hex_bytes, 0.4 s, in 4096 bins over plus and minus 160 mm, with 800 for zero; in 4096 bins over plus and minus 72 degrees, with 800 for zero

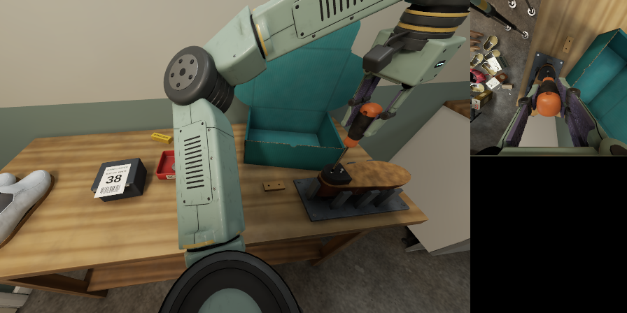R 258 197 288, 2 100 2, -43 -1 90, 31. Base. Head -4 46. Camera 499, 0 72 69, 100 0 0

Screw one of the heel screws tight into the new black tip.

7FB8018017FD7F98DED1D800800800800800
